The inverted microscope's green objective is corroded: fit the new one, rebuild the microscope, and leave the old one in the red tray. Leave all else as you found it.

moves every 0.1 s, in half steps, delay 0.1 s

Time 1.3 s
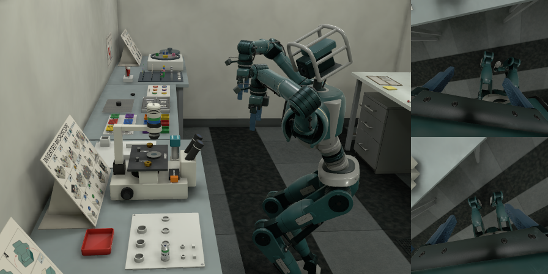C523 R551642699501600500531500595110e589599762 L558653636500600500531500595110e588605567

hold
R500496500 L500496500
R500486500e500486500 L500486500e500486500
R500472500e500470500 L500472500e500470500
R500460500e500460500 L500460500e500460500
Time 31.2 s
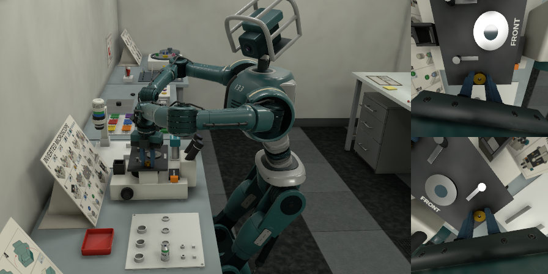C523 R452679633500600499402500522025e476611704 L455680592500600500600500503024e490608526

R502500501502396501500 L499500502498396499500
R502500501502396501500 L497500500498396499500e499492504
R502500501502394501500e500500500 L497500500500396500500
R502500501502394501500 L497500500500396500500
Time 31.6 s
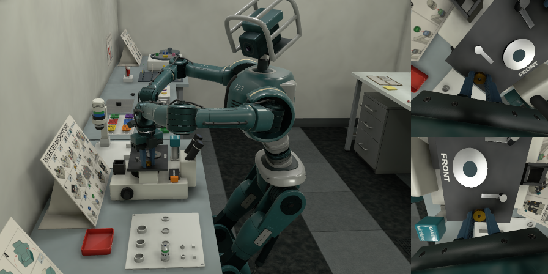C523 R452679633501600500416500446025e476612704 L455680592500600500569500573024e490606526

R502500501502394501500 L497500500500394500500
R502500501502394501500e500498500 L497500500500394500500e499492504
R502500501502394501500 L497500500498394499500
R502500501502394501500 L497500500498394499500
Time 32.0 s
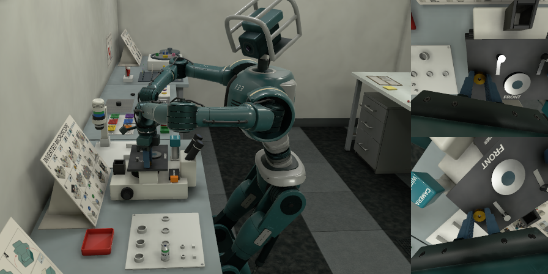C523 R452679633500600500479500402025e476612703 L455680592500600501496499600024e490605527

R502500501502394501500e500500500 L497500500497396500500
R502500501502394501500 L497500500497396500500
R502500501502394501500 L497500500497396500500e499486507
R502502501502394501500 L497500500498394499500
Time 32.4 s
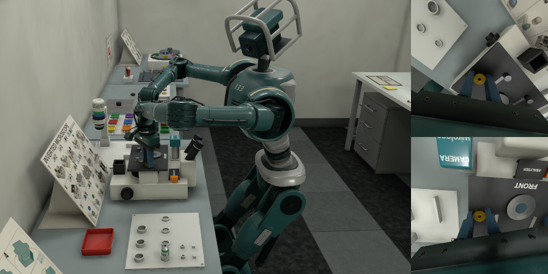C523 R452679633500600499563500422025e476613704 L455680592500600501420500560024e490603527

R502502501502402501500e500498500 L497500500498402499500
R502502501503438500500 L498500499498438499500
R502502501503478500500
hold
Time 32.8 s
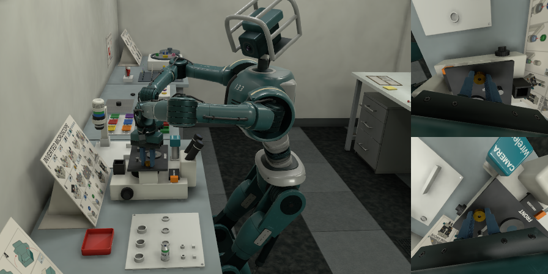C523 R452679633500600500587500451025e476613704 L455680592500600501404500527024e490602528

hold
R502500501502500501510 L498500499500500500510
R502500501502500501508 L498500499500500500509
hold
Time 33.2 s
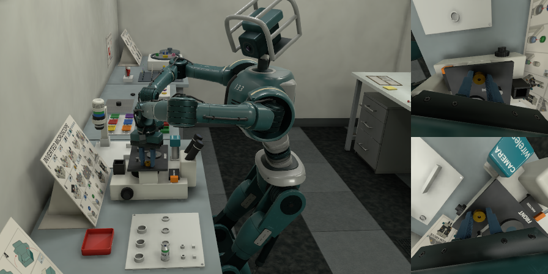C523 R452679633500600500587500451033e476613704 L454680592500600501403500526033e490602527

hold
R499500502500524500500 L500500500500524500500
R500500500498566499500 L500500500500568500500
R500500500498596499500e500498500 L500500500500596500500e500504500
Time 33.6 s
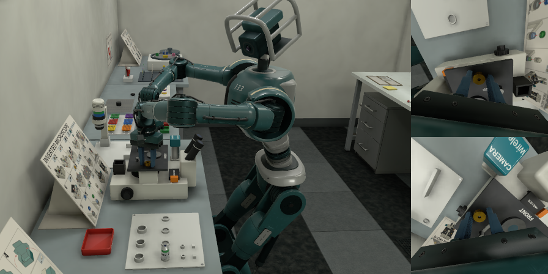C523 R452679633500600500567500426033e476613704 L454680592500600501417500556033e490603527

R500500500498604499500 L500500500500604500500
R500498500498606499500 L500500500502606501500
R500500500500606500500e500494500 L500500500502606501500e500506497
R500500500500606500500 L500500500500606500500
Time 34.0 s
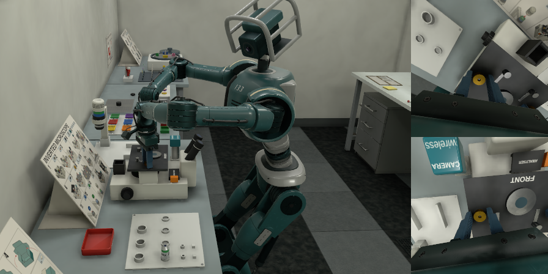C523 R452679633500600500503500400033e476612704 L454680592500600501473500596033e490605527

R500500500498606499500 L500500500500606500500
R500500500498606499500e500496500 L500500500502606501500e500504500
R500500500498604499500 L500500500502604501500
R500500500498606499500 L500500500502606501500
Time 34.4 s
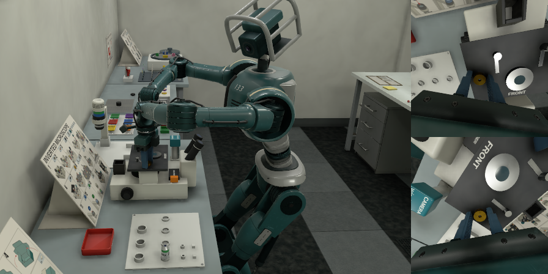C523 R452679633500600500431500428033e476612704 L454680592500600500550500587033e490606527

R500500500500608500500e500496497 L500500500500608500500e500508497
R500500500500606500500 L500500500500606500500
R500500500498604499500e502494501 L500500500502604501500e499500502
R500500500498604499500 L500500500502604501500
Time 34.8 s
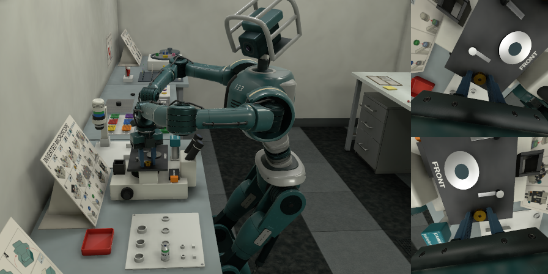C523 R452679633500600500400500500033e476611704 L454680592500600500597500524033e490607526

R498500499498606499500 L500500500500606500500
R500500500498606499500e500494500 L500500500500606500500e500504500
R500500500498606499500 L500500500502606501500
R500500500498604499500 L500500500502606501500
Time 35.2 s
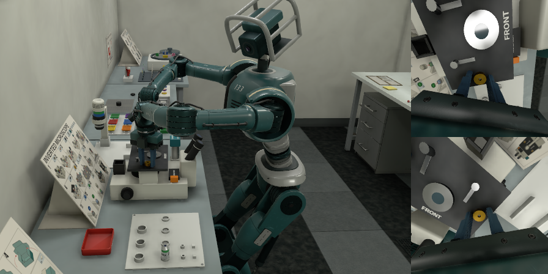C523 R452679633500600500431500572033e476610703 L454680592500600500585500447033e490609526

R500500500498606499500e500496497 L500502500500606500500e499500502
R500500500500606500500 L500500500500606500500
R500500500500606500500 L500498500502606501500
R500500500498606499500e500494500 L501500498502606501500e501504498
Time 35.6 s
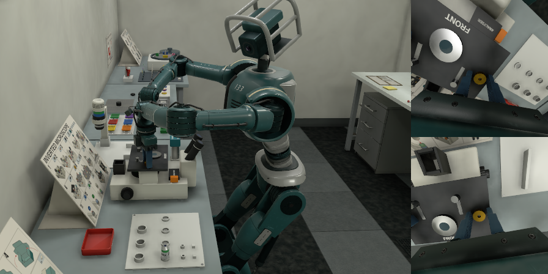C523 R452679633500600500504500600033e476610703 L454680592500600500520500402033e490610526

R500500500498606499500 L500500500502606501500
R500500500498606499500 L500500500500606500500
R501500498498606499500e500494500 L500500500500606500500e501502498
R500500500500582500500 L500500500500582500500
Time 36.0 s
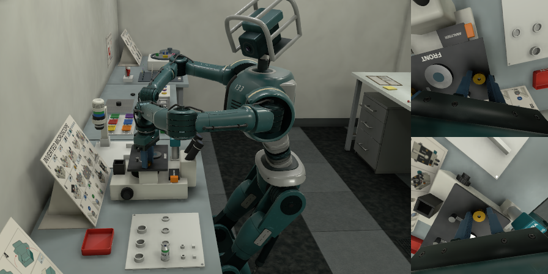C523 R452679633500600500579500561033e476609703 L454680592500600500438500422033e490610526

R500500500500538500500 L500500500500538500500
hold
R500500500
R500500500500500500483 L500500500500500500482
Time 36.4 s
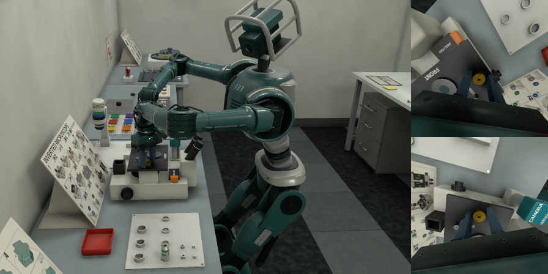C523 R452679633500600500585500553033e476608703 L454680592500600500431500428033e490611526

hold
R500500500
hold
R502500501500476500500 L498500499500476500500
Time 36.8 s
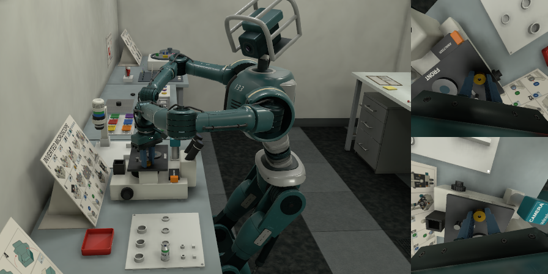C523 R452679633500600500584500555025e476608703 L455680592500600500432500427024e490611526

R502500501500434500500 L498500499500434500500
R502500501502404501500 L498500499500402500500e501494498
R502500501502394501500 L498500499500394500500
R502500501502392501500e500500500 L498500499498392499500
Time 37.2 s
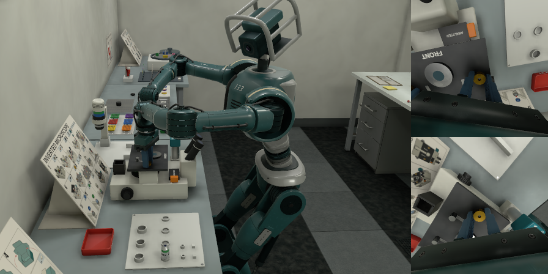C523 R452679633500600500538500593025e476610703 L455680592500600501485501401024e490610525

R502500501502394501500 L498500499498392499500
R502500501502392501500 L498500499498392499500e499490504
R502500501502392501500 L498500499497392500500
R502500501503394500500e500500500 L498500499497394500500
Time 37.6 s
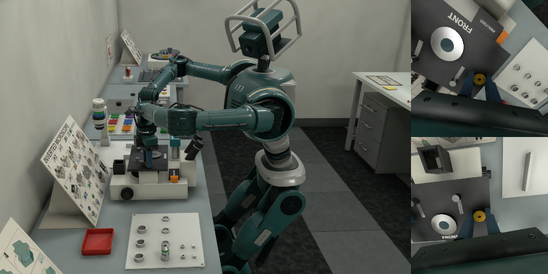C523 R452679633500600499461501592025e476611704 L455680592500600501561501421024e490609526

R502500501503392500500 L498500499498392499500
R502500501503392502500 L498500499498392499500
R502500501503392502500e500500500 L498500499498392499500
R502500501502394501500 L498500499498394499500e498490506
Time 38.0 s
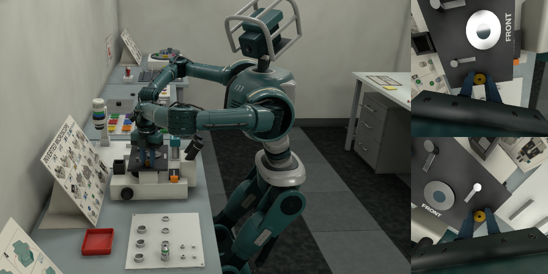C523 R452679633500600499406500535025e476611704 L455680592500600501599501489024e490608526

R502500501502394501500 L497500500498392499500
R502500501503392502500 L497500500498392499500
R502500501503392502500 L497500500498394499500e498494506
R502500501502392501500 L497500500498392499500
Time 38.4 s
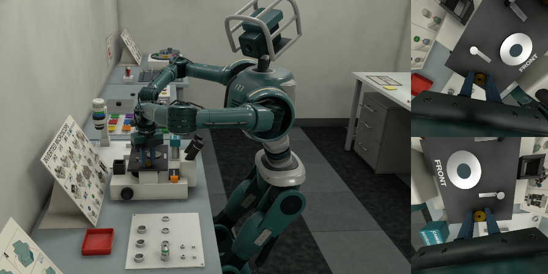C523 R452679633500600500410500457025e476612704 L455680592500600500577500563024e490607526

R502500501502394501500e500500500 L497500500500392500500
R502500501502394501500 L497500500500394500500
R502500501502392501500e502498501 L497500500500392500500e499490504
R502500501502394501500 L497500500500392500500
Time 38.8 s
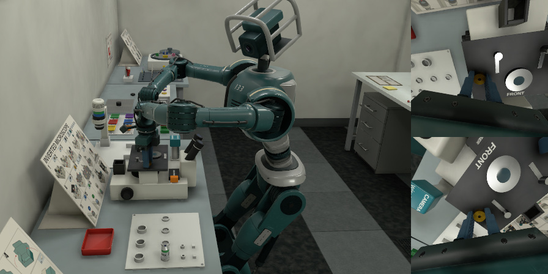C523 R452679633500600500478500403025e476612704 L455680592500600500498500600024e490605527

R502502501502392501500 L497500500498392499500
R502502501502392501500e502500501 L497500500498392499500e498492506
R502502501502394501500 L497500500498394499500
R502502501502394501500 L497500500497394500500
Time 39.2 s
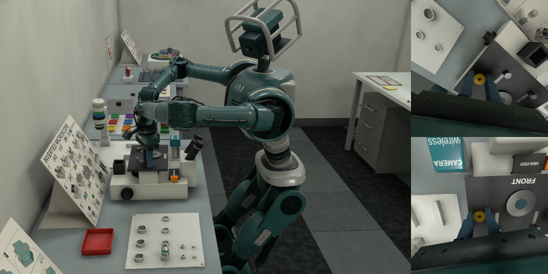C523 R452679633500600500546500411025e476612704 L455680592500600501434500575024e490604527

R502502501503394500500e500500500 L497502500497394500500e500490503
R502502501503418500500 L497502500498416499500
R502502501503458500500 L497502500500458500500
hold
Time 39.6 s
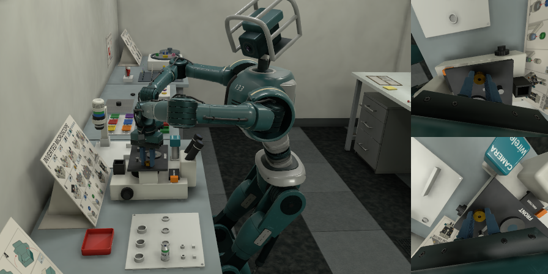C523 R452679633500600500587500450025e476613704 L455680592500600501404500527024e490603527

hold
R502502501500500500510 L498500499500500500510
R502500501500500500508 L498500499500500500509
hold
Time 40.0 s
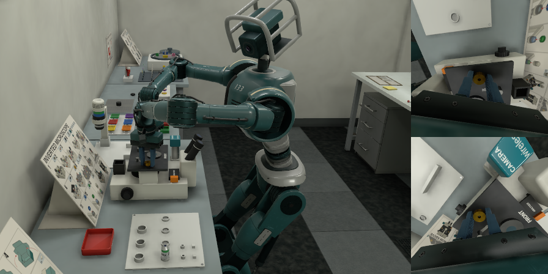C523 R452679633500600499587499451033e476613704 L454680592500600501404500527033e490603527

hold
R500500500502508501500 L499500502500506500500
R498500499500544500500 L499500502500544500500e500500500
R498500499498584499500 L500500500500584500500
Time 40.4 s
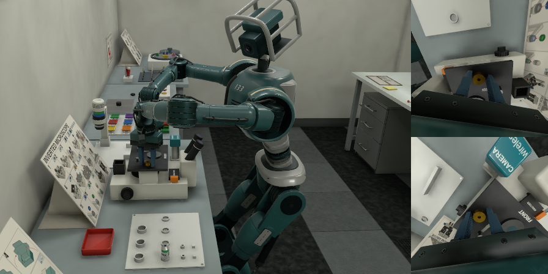C523 R452679633500600500579500439033e476613704 L454680592500600500408500540033e490603528

R500500500498602499500e500496500 L500500500502602501500e501506496
R500500503500604500500 L500500500502604501500
R500498500500606500500 L502500501500606500500
R500500500498606499500e500496500 L502500501500608500500e500504500
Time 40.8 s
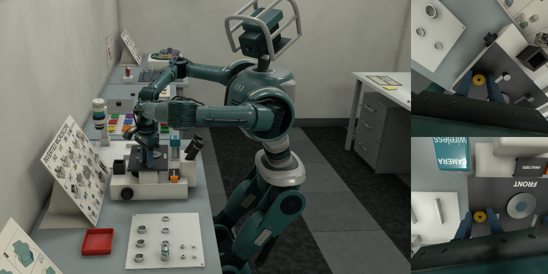C523 R452679633500600500513500401033e476612704 L455680592500600500463500593033e490605527

R500500500498606499500 L498500499502606501500
R500500500498606499500 L500500500502604501500
R500500500498606499500e498496499 L501500498500606500500e500502500
R500500500500606500500 L500500500500606500500
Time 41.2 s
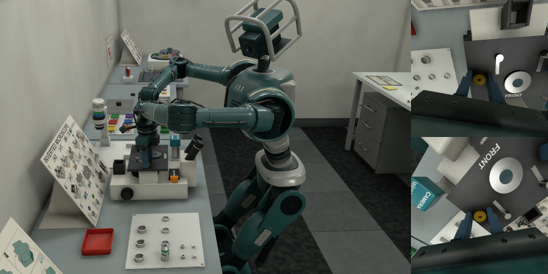C523 R452679633500600500438500422033e476612704 L454680592500600500541500591033e490606527

R500500500500606500500 L500500500502606501500
R500500500498604499500e500496497 L500502500502606501500e501508496
R500500500498606499500 L500500500500606500500
R500500500498606499500 L500500500500604500500e499502502
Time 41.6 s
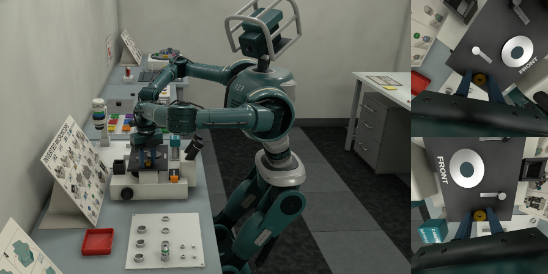C523 R452679633500600500401500490033e476611704 L454680592500600500594500534033e490607526

R500500500498606499500 L500500500502606501500
R500500500500606500500e500494497 L500500500502606501500
R500500500500606500500 L500500500500606500500e500502500
R500500500498606499500 L500500500500608500500
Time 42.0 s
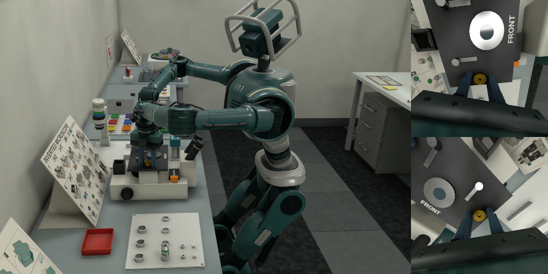C523 R452679633500600500424500565033e476610703 L454680592500600500590500456033e490608526

R500500500498606499500e500498500 L500500500502606501500
R500500500498606499500 L501502498502604501500
R501500498498606499500e501492498 L500500500502606501500e499498502
R500500500498606499500 L500500500500608500500
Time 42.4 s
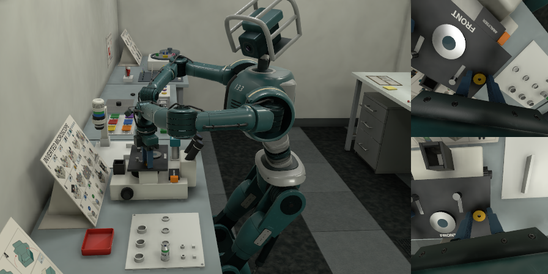C523 R452679633500600500494500600033e476609703 L455680592500600501530500405033e490609526

R500500500500606500500 L500498500500606500500
R500500500500606500500e500494500 L500500500502606501500e500502500
R500500500498604499500 L498500499502604501500
R500500500497598500500 L500500500502598501500
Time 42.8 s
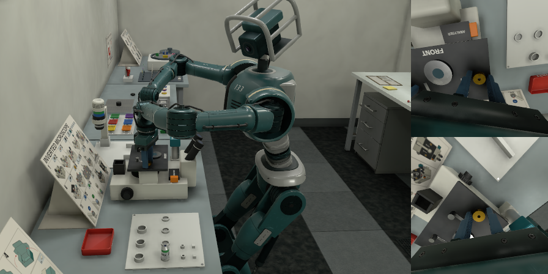C523 R452679633500600500567500574033e476608703 L454679592500600500453500412033e490610526

R500500500500562500500 L500500500500562500500
R500500500500522500500 L500500500500522500500
hold
R500500500500500500483 L500500500500500500482
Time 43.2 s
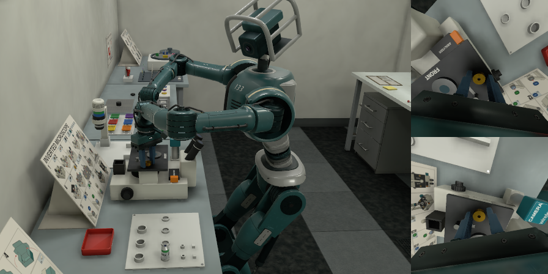C523 R452679634500600500585500553033e476609703 L454679592500600500430500428033e490611525

hold
hold
hold
R502500501500492500500 L498500499500492500500
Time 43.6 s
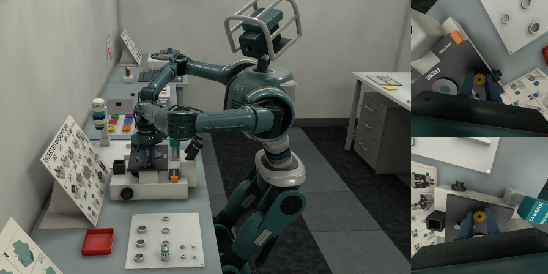C523 R452679633500600500585500553025e476609703 L455679592500600500430500429024e490611525

R502500501500454500500e500496500 L498500499500454500500e499494504
R502500501500414500500 L498500499498414499500
R502500501502396501500 L498500499498396499500
R502500501502394501500e500502500 L498500499498394499500e500494500
